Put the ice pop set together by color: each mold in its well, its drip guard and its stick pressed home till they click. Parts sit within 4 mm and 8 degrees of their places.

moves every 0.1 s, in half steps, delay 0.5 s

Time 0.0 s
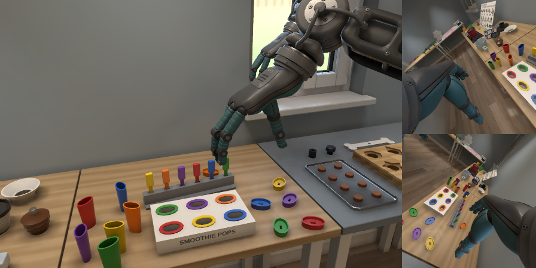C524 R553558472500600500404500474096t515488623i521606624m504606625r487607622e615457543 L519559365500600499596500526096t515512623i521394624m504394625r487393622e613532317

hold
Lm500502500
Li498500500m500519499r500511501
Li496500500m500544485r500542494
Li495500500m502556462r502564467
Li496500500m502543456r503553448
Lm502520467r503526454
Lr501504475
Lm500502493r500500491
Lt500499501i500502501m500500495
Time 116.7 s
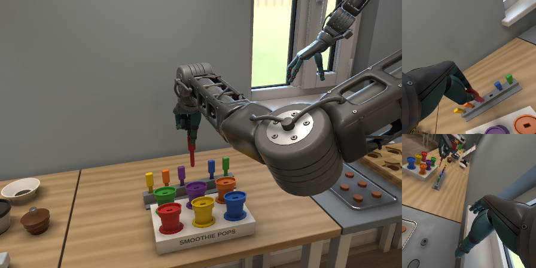C524 R597572530500600500400500500096t515488623i521606624m504606625r487607622e675453521 L487590443498600499530500405001t515465624i516443626m506456566r490459558e532549339

L475508420
L482514439500502500500
L488518462
L495518481e502494491
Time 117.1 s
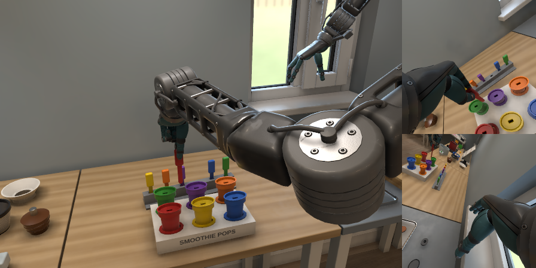C524 R597572530500600500400500500096t515488623i521606624m504606625r487607622e675453521 L480590417498600499527500404001t515465624i516443626m506455564r490457556e537545321

L498512494
hold
hold
hold
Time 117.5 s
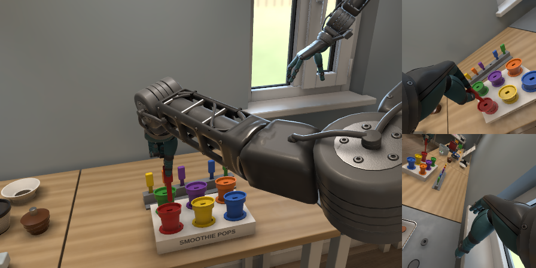C524 R597572530500600500400500500096t515488623i521606624m504606625r487607622e675453521 L476592403498600499525500403002t515465624i516443626m506455564r490457556e541543313

hold
L500504500502500499500
L500510500504498501500
L500510500504498501500
L500510500
L500512500t502491498
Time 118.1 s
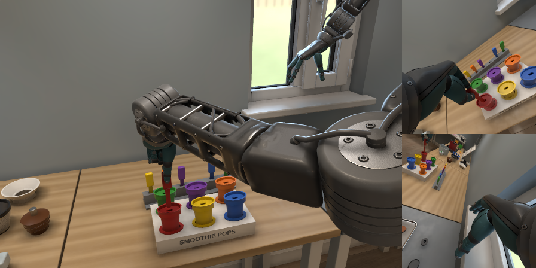C524 R597572530500600500400500500096t515488623i521606624m504606625r487607622e675453521 L476594402498600499525500403002t515465624i516443626m506455564r490457556e541543312

L500514500
L500510500
hold
hold
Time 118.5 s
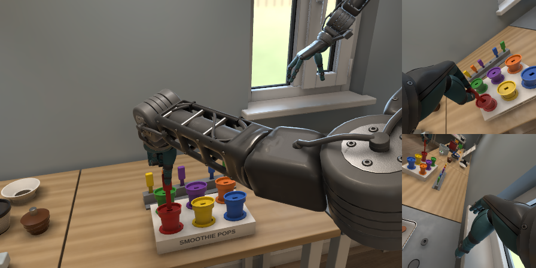C524 R597572530500600500400500500096t515488623i521606624m504606625r487607622e675453521 L476596402498600502526502403002t515465624i516443626m506455564r490457556e541544312

hold
L500520500
L500540500
L502548501
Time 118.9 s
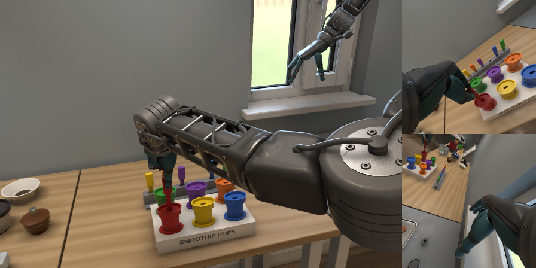C524 R597572530500600500400500500096t515488623i521606624m504606625r487607622e675453521 L476598402498600502526502403001t516465625i516443626m506455564r490457556e542544312

L500544500
L500534500
L500522500
L500510500
hold
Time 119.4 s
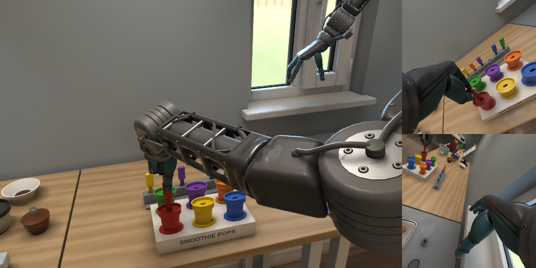C524 R597572530500600500400500500096t515488623i521606624m504606625r487607622e675453521 L476603403498600502526502403001t516465625i516443626m506455564r490457556e542547313

hold
hold
Lt501494498i501507498
Lt500498499i500502499
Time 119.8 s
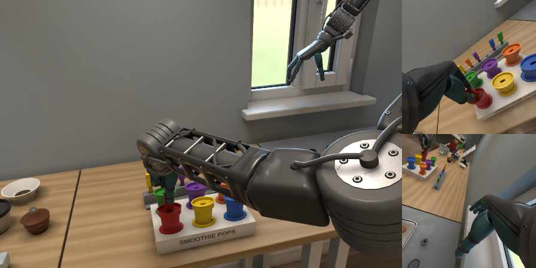C524 R597572530500600500400500500096t515488623i521606624m504606625r487607622e675453521 L476610403498600502526502403001t516465625i516443626m506455564r490457556e543549314

Lt500501500i500499500
Lt500503500i500497500
Lt500505500i499495500
Lt500511500i499488499m500500502r500502504
Lt500508500i499490500m500503505r500501505
Lt500504500i500494500m500501504r500501505
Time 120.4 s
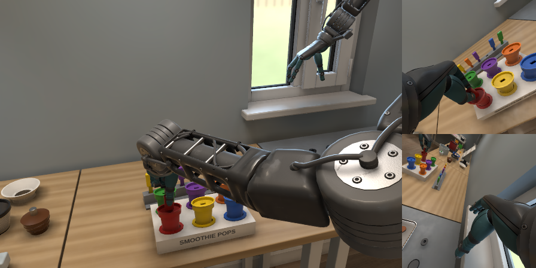C524 R597572530500600500400500500096t515488623i521606624m504606625r487607622e675453521 L476610402498600502526502403003t515466625i516442626m506455564r490457556e543549314

Li500499500m500502505r500501505
Lm500501504r500501505
Lm500501504r500501504
Li500501500
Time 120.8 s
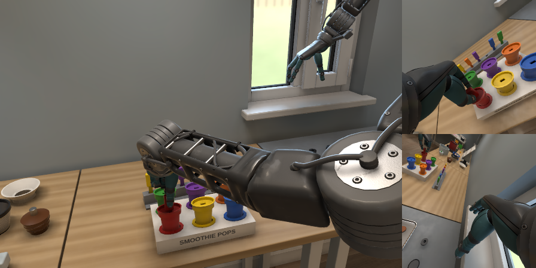C524 R597572530500600500400500500096t515488623i521606624m504606625r487607622e675453521 L476610402498600502526502403016t515475625i515432626m507456566r490458559e543549314

L500498500m500499502
L500490500
L500482500
L500474500m500499502
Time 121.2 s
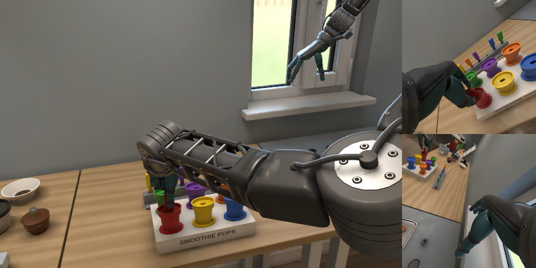C524 R597572530500600500400500500096t515488623i521606624m504606625r487607622e675453521 L476610402498600502526502403016t515475625i515431626m507458572r490459565e543549314

L501468502
L497470513498500499500
L493478522498502499500
L492492527498502499500
L495504520496502499500
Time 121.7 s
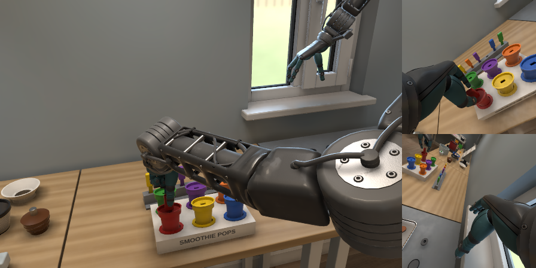C524 R597572530500600500400500500096t515488623i521606624m504606625r487607622e675453521 L476607402498600502526502403016t515475625i515432626m507457573r490459566e542548314

L497510511
L501514504
L503522497
L505524497
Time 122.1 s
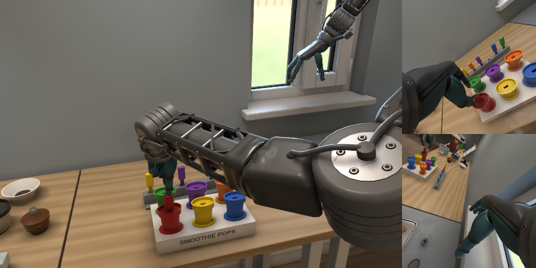C524 R597572530500600500400500500096t515488623i521606624m504606625r487607622e675453521 L475602406498600501525501403016t515475625i515432626m507456575r490459566e540547317

L505526495
L509530494499500498500t499501500
L511532495
Lt498503501
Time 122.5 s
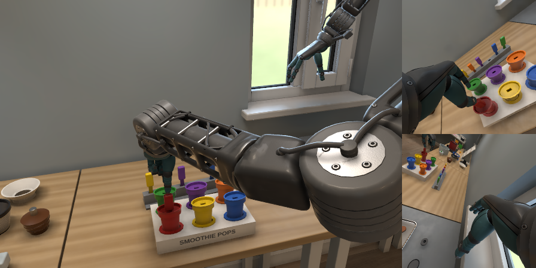C524 R597572530500600500400500500096t515488623i521606624m504606625r487607622e675453521 L475604408499600499524499403016t515475625i515432626m507456575r490459566e540548319

Lt498504501
Lt498505502
L509526496
L506512498t498506502
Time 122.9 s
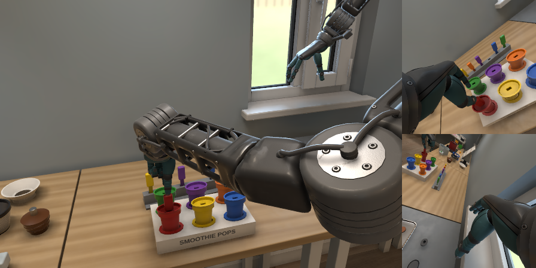C524 R596572530500600500400500500096t515488623i521606624m504606625r487607622e675453521 L475605407499600499525499403013t516472623i515432626m507456575r490459566e540548319

L501494504
L503474512502500501500t498504501
L508460523t499501500
L526468551501498502500t501498500e490492511
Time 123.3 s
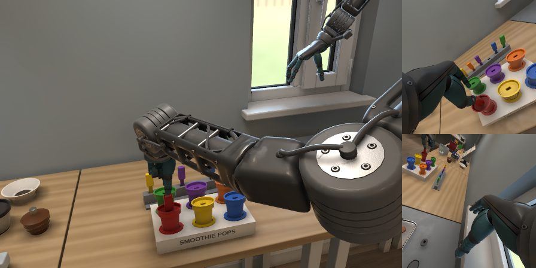C524 R596572530500600500400500500096t515488623i521606624m504606625r487607622e675453521 L475605407499600498525499403014t516473624i515432626m507456575r490459566e540548319

L546484583t501497499
L555494600500496500500
L555498601502494499500
L555500600500494500500
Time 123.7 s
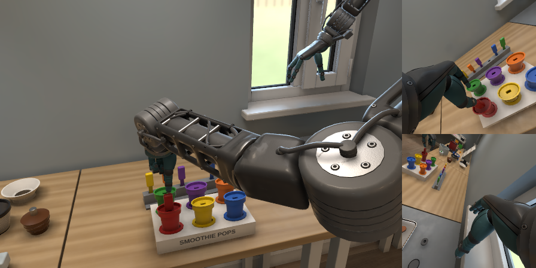C524 R597572530500600500400500500096t515488623i521606624m504606625r487607622e675453521 L476600410499600499525499403019t514478625i515432626m507456575r490459566e539547319

L555500601500494500500
L555500601
L552504596500496500500
L544522582500496500500
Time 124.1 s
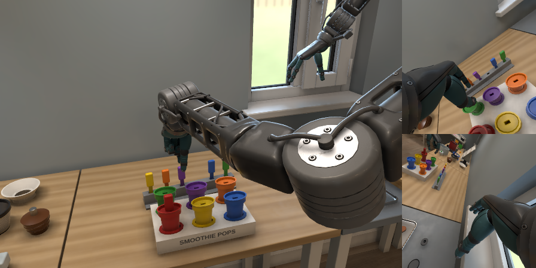C524 R597572530500600500400500500096t515488623i521606624m504606625r487607622e675453521 L486598429499600499528499404016t515475624i515432626m507456575r490459566e536550328

L535540565501496502500
L523552540
L511552520500498500500e509514518
L504540507
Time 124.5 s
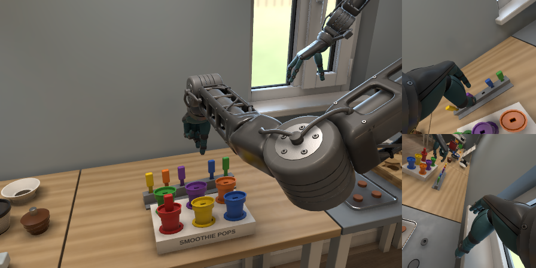C524 R597572530500600500400500500096t515488623i521606624m504606625r487607622e675453521 L498598451499600498531499405016t515475624i515432626m507456575r490459566e535555343

L501526502
L500514500
hold
hold
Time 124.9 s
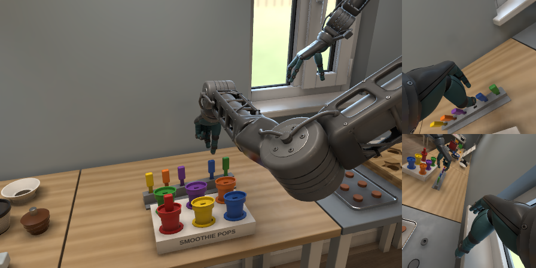C524 R597572530500600500400500500096t515488623i521606624m504606625r487607622e675453521 L504608461498600498533499406016t515475624i515432626m507456575r490459566e537559352

hold
hold
L499516498502498499500t500496500i500506500
L498530499
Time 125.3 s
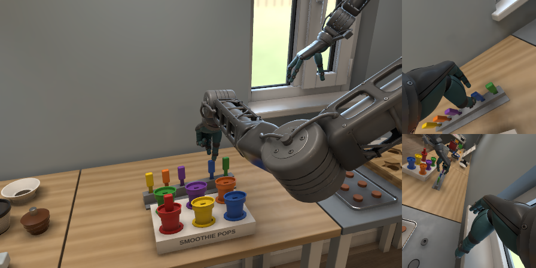C524 R597572530500600500400500500096t515488623i521606624m504606625r487607622e675453521 L504611461498600498534499406016t515475624i515432626m507456575r490459566e537560353

L500534500t500496500i500506500
L501528502t500496500i500507500
L501518502t500496500i501506500
L500510500t500496500i501507500
L500504500t500496500i501507500
Lt501500500i500505500
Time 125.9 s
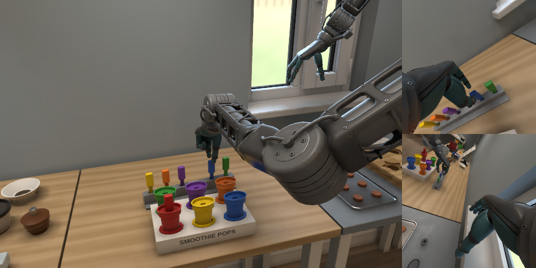C524 R597572530500600500400500500096t515488623i521606624m504606625r487607622e675453521 L503616461499600499534500406010t515472624i515437626m507456575r490459566e539562353

Lt501496499i501506498m500500499
Lt501492497i502508496m500500497r500500497
Lt500490497
L500496500t500489497i501509497m500500497
